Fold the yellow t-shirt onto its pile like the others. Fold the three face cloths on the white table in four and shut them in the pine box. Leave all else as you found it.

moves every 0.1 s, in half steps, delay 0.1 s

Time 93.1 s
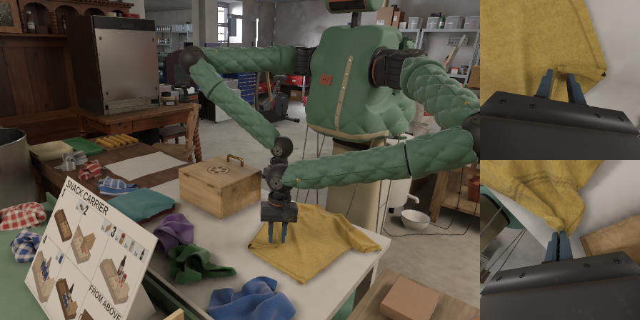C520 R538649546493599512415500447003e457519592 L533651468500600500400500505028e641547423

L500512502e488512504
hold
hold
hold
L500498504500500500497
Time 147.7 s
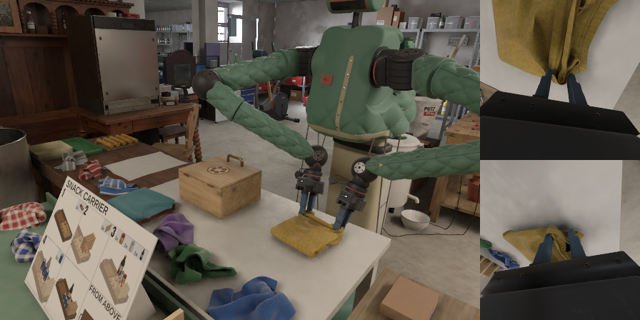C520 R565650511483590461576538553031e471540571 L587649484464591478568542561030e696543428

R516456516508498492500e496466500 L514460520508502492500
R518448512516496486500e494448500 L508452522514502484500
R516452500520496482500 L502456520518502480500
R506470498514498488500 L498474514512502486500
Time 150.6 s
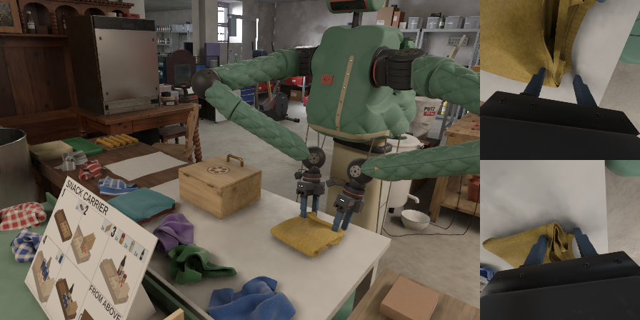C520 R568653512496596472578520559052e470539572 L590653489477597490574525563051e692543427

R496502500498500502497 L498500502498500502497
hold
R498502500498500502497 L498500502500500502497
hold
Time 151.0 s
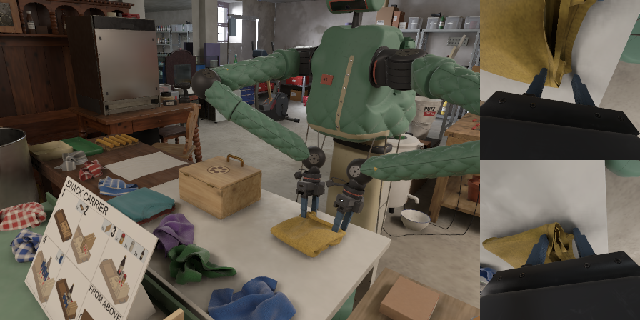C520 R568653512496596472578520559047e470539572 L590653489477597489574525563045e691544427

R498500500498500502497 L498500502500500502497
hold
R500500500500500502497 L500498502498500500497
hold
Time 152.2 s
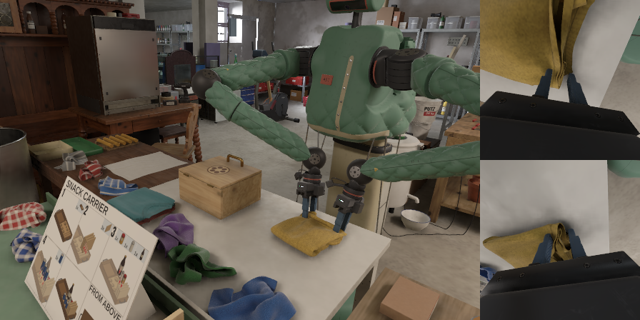C520 R568653512495596472578521559029e470539571 L589653489476597489574525563027e692544427

R500498504498500500497 L500496504500500500497
hold
R500498504500500500497 L500498502498500500497
R500498502
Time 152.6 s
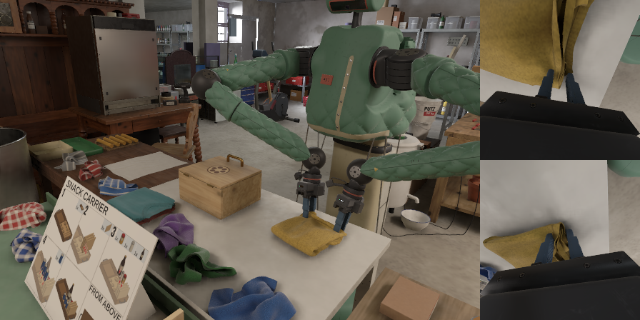C520 R568653512495596472578522559023e470540572 L589653489476596489574525563021e692544427

R502498502500500500497 L500498502500500500497
hold
R500498502500500500497 L502498504500500500497
hold
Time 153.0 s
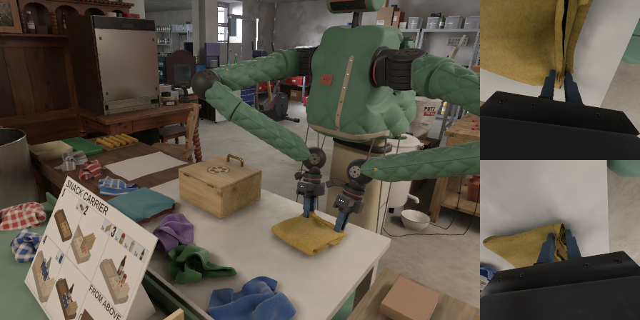C520 R568653512495596472578522559019e470540571 L589653489476596489573525563016e692544427

R500498502500500500497 L500498502500500500497
hold
R500498502500500500497 L500498502500500500497
hold
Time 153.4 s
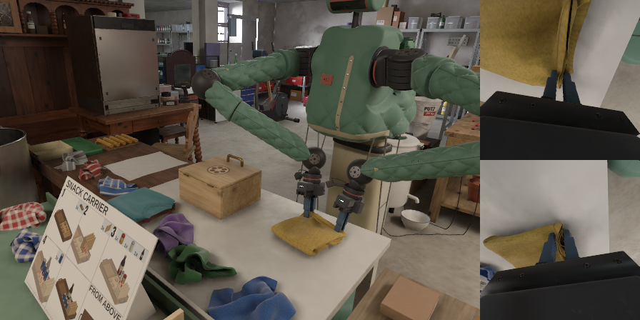C520 R568653512495596472578522559014e470540571 L589653489476596489573525563010e692544427

R500500504500500500497 L500498504500500500497
hold
R500498502500500500497
hold
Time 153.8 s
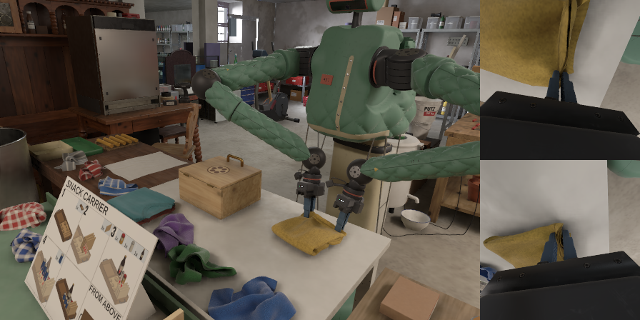C520 R568653512495596472578522559011e470540572 L589653489476596489573525563005e692544427

R502500502500500500497 L502498502500500500497
hold
hold
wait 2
L500498502498500500507
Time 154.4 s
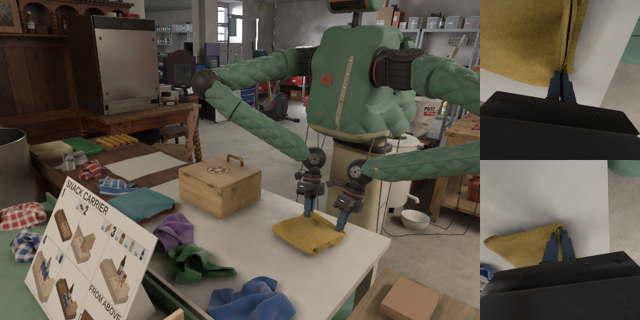C520 R568653512494596472578522559008e470540571 L589653489476596490573525563004e692544427

hold
hold
L500498504500500498490
hold
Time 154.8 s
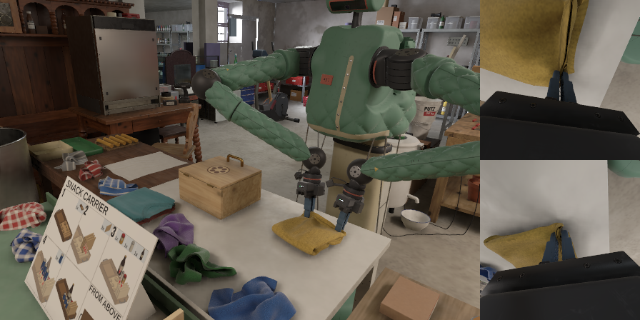C520 R568653512494596472578522559008e470540571 L589653489476596489573526563004e692544427

L500500502500500500500
hold
hold
hold
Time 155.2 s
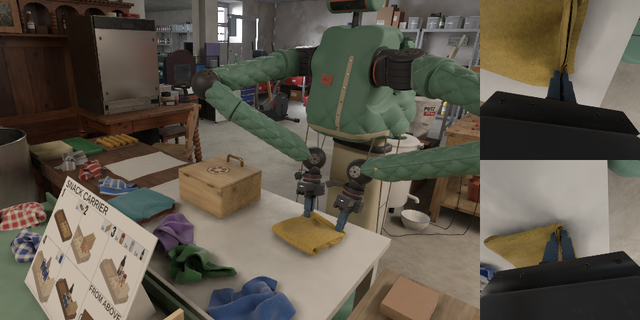C520 R568653512494596472578522559008e470540571 L589653489476597489573525563004e692544427

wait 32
L500486502500500500516e496490498
L500474502e500484498
L500480502
L500492504
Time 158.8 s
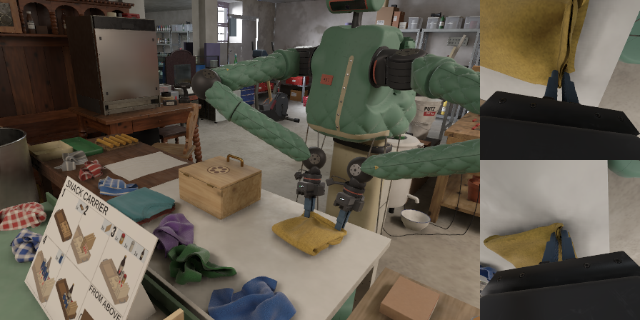C520 R568653512494596472578522559008e470540571 L589651489476597489573525563019e692542427

hold
hold
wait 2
R500498504494500494500 L502484504496500494540
R500496504490500490500 L502472506494500488500
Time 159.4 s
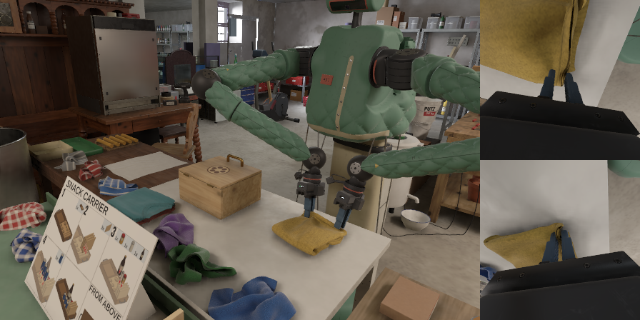C520 R568653512494596472578522559008e470540571 L589650489476597489573525563020e692542427

R500496504490500488500e483514530 L498466508494500488500
R500496502490500488500 L498470506494500488500
L500480504
hold
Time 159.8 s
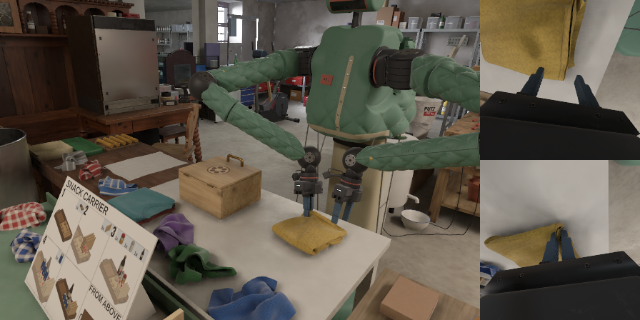C520 R568652512502594465580520557008e466543578 L589644490484598485576521562060e687540425

L504498502500500498500
hold
R500498504
hold
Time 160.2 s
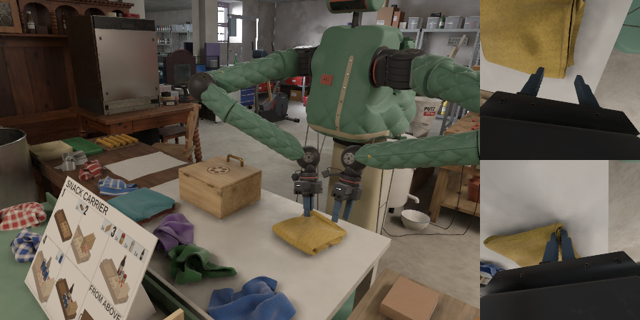C520 R568652512503593465580519557008e466543579 L590643490486598485576520562060e686540425

hold
R500500504
hold
L500498502
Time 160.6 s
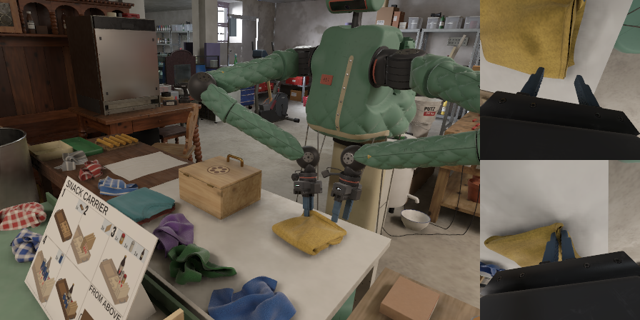C520 R568652512503593464580519557008e466543579 L589643490486598485576520562060e686540425

hold
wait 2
L502512508496496504496
L502528510494494508500
L504532510494496508500
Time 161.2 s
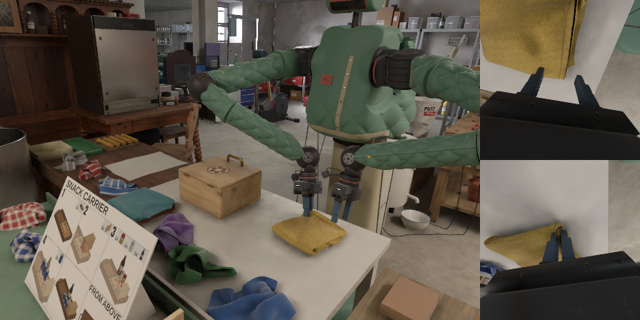C520 R568653512503593464580519557008e466543579 L589644490485598484575522563060e686541425

L504528506494498506500
L502524504496498504500
L500522504496500504500e486508498
L500512504e486502498
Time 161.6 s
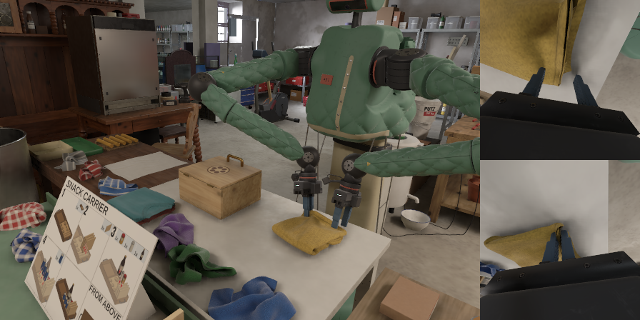C520 R568653512503593464580519557008e466543579 L590651491481596480572528563056e685546426

Le496502500
hold
hold
L496504498496498504497
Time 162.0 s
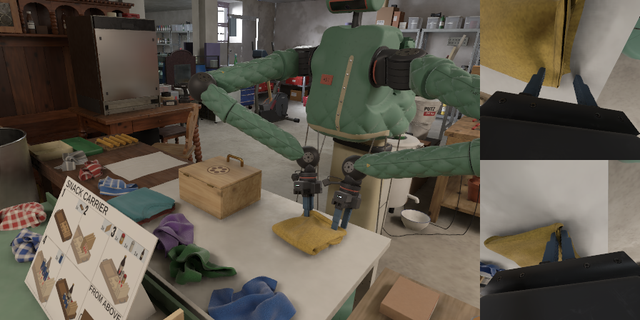C520 R568653512503593464580519557008e466543579 L590652491480596479572529563055e684546426

L492506494494498506500
L490506492
L490506492496500504497
hold
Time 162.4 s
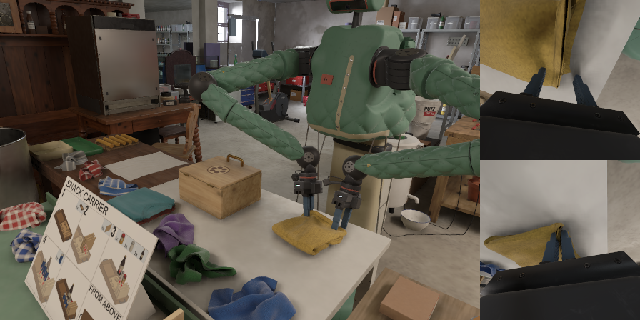C520 R568652512503593464580520557008e466543579 L590652491479595478572530563054e684547426

L494506496496498504497
hold
L494506496496500504497
hold
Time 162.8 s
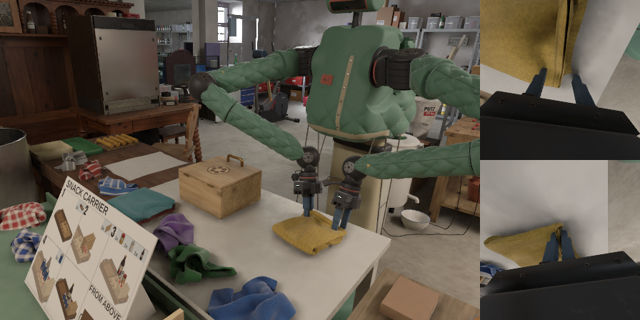C520 R568653512503593464580519557008e466543579 L590652491479595478572530563050e684547426

L492504496496498504497
hold
L494504498496500504497
hold
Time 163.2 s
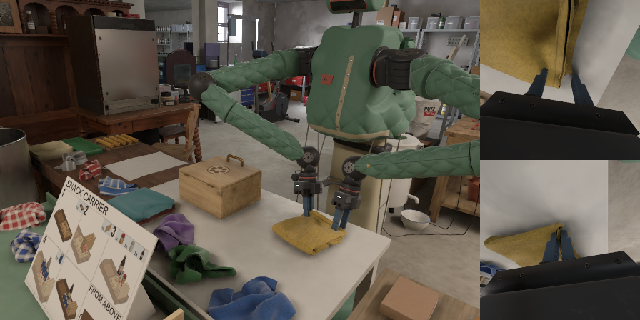C520 R568653512503593465580519557008e466543579 L589652490479595478572530563047e684547426

L496504500496498502497
hold
L494504496494500506497
L490504494490500510500
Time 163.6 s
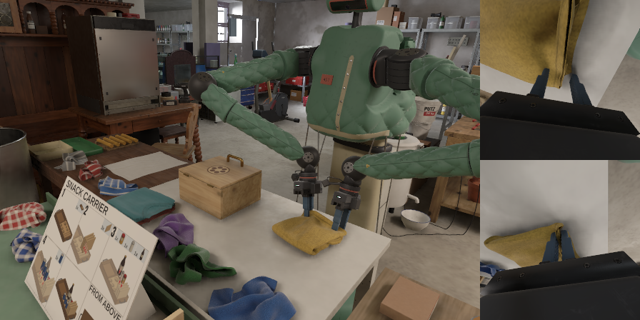C520 R568653512503593464580519557008e466543579 L589653490479595477572531562041e683547426

L490504492490498510497
L490506492494498506500
L494506496498498504497
hold
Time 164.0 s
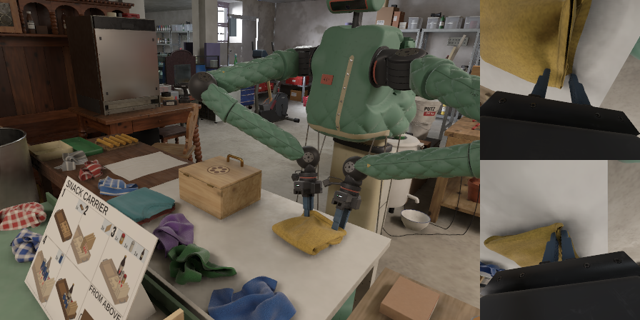C520 R568653512503593464580519557008e466543579 L589652490476593474571536561038e684548426

L492506496496500504497
L492506494494500504500
L492506494492498506497
L492508492492498508500
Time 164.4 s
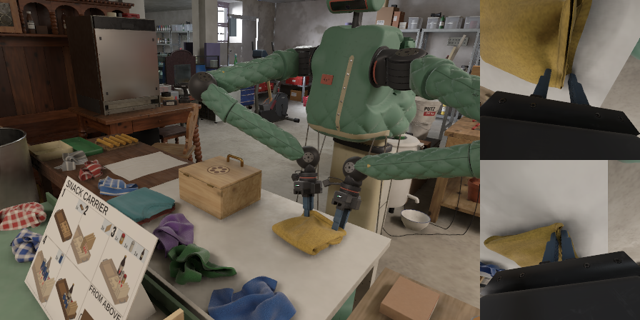C520 R568653512503593464580519557008e466543579 L589653490475593474571536561034e684548426

L492508494494500506497
hold
L492508494496498504497
hold
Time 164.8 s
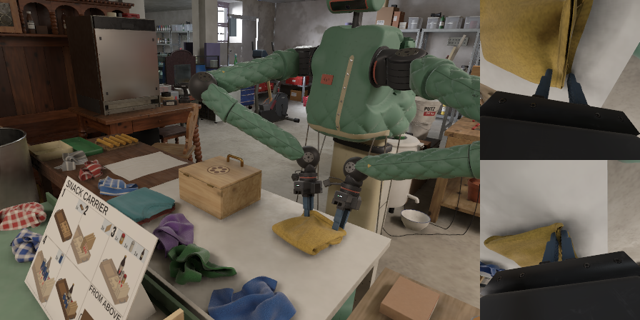C520 R568653512503593464580519557008e466543579 L588653489474592472570538560030e684549426

L492506494496500504497
hold
L492506496496498502497
hold
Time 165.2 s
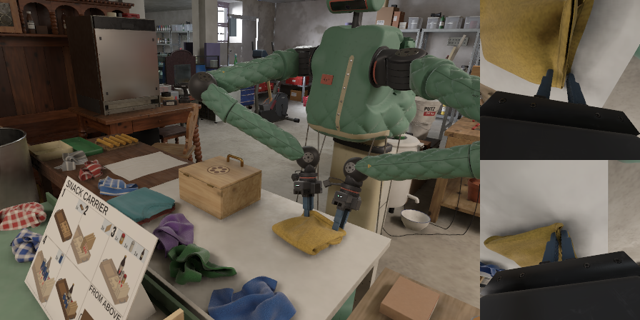C520 R568653512503593464580519557008e466543579 L588653489473592472570539560027e684549426

L494506498496500504497
hold
L496504500498500502497
hold
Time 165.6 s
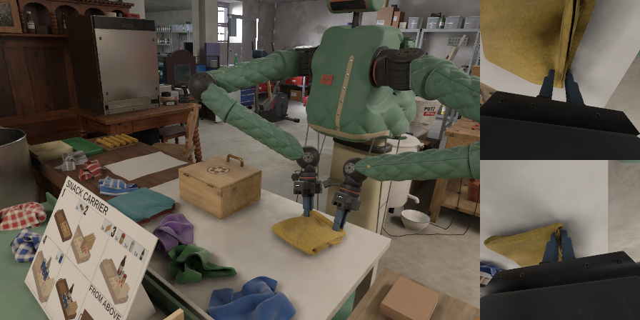C520 R568653512503593464580519557008e466543579 L588653489473592471570540560022e684549426

L496504498498498502497
hold
L496502500498500502497
hold
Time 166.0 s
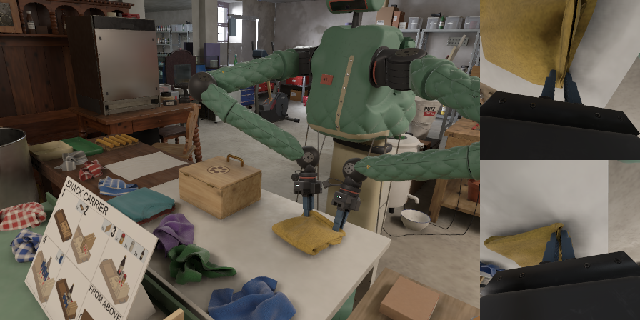C520 R568653512503593465580519557008e466543579 L588653489473592471569539560017e684549426

L498502502500500502497
hold
L498500502498500502497
hold
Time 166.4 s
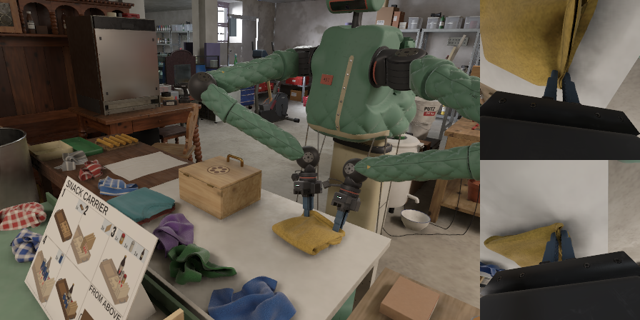C520 R568653512503593465580519557008e466543579 L587653488473592471569540560011e684549426

L500500502500500500497
hold
hold
L502500504
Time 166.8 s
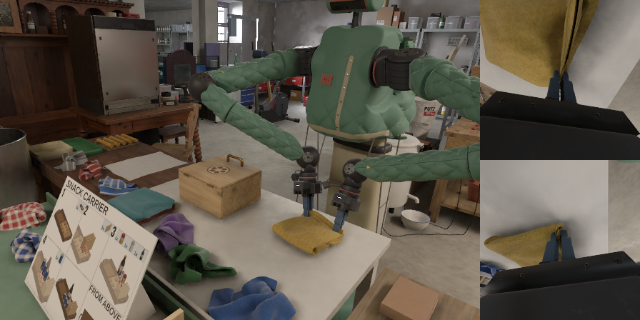C520 R568653512503593464580519557008e466543579 L587654488472591470569541560004e684550426

hold
L502500502500500500507
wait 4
L502500504500500498490
hold
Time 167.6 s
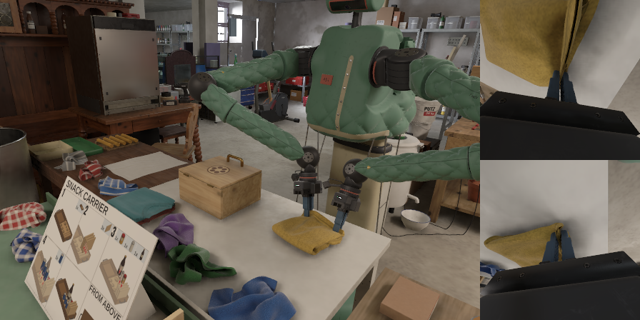C520 R568653512503593464580519557008e466543579 L587654488472591470569541560005e684550426

hold
hold
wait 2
R500490502 L500486502506500498500
R498480500 L498472500512500496500
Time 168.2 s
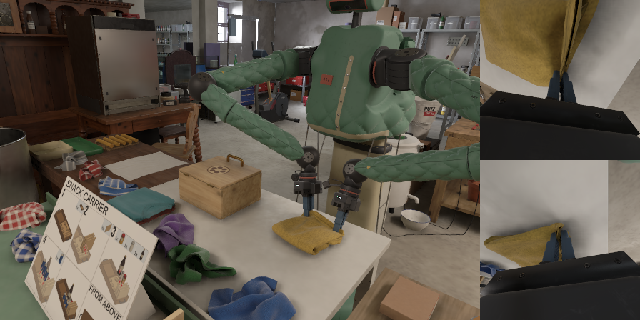C520 R568653512503593464580519557008e466543579 L587654488472591470569541560004e684550426

R498474498502500502500 L498464500516500494500e516462496
R496472498506500502500e504462484 L498464500516502496500e518462498
R494468496506498502500e504456484 L496466498514502496500e516466498
R494466496506498500500e502460490 L496466496514502496500
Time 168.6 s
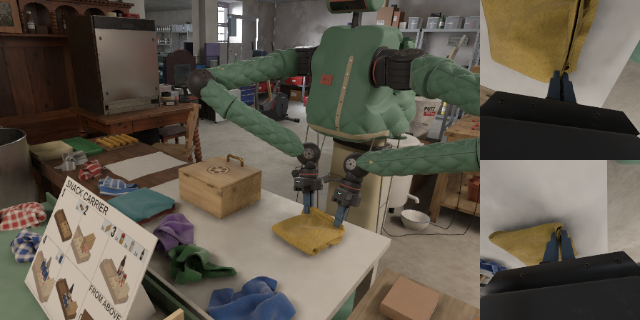C520 R567648511502594467580519558007e466538578 L587647488475595480571532563004e688543426

R494466496508498500500e502460490 L496466496514502496500
R494468496508500500500e502460490 L496468496514502496500
R496480498 L496480500510502496500
L498492502
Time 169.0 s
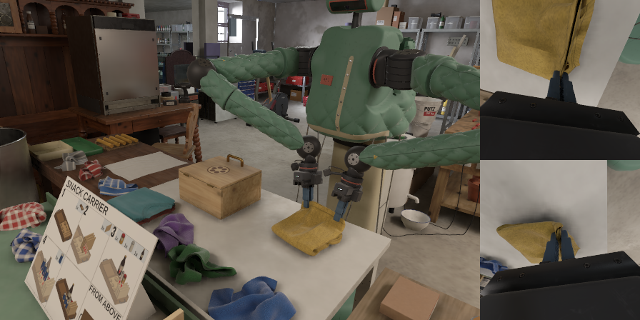C520 R566641510502596472579516559007e466529576 L586641486478597490572523565004e692537426

R500498504
hold
hold
hold
L502498502
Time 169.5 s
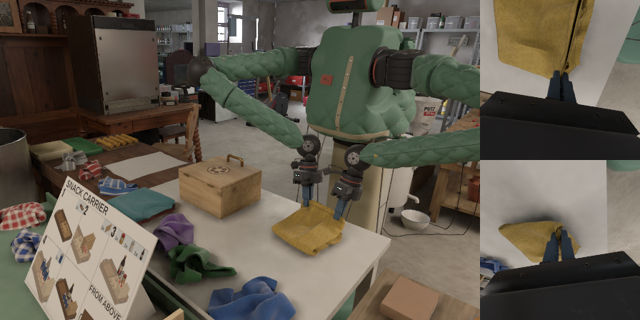C520 R566640510502596472579515559007e466528576 L585640486479597492573521565004e693536426

R502498502
L502498504
hold
hold
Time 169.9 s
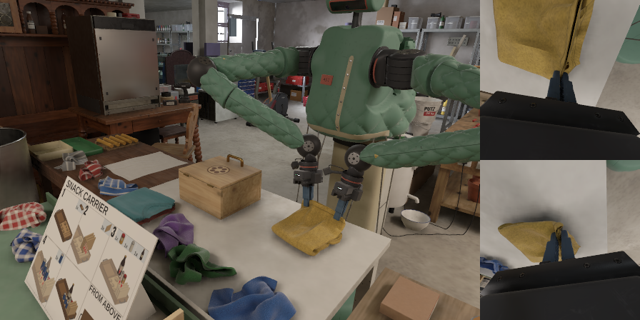C520 R566640510502596472579515559007e466528576 L586640486478597492573521565004e693536426

hold
R500496502494500494500 L504510506498500502500
R502494502488500488500 L506522510498498504500
R500494504486500486500 L506526512498498504500
R500494504486498486500 L508524510498498504500
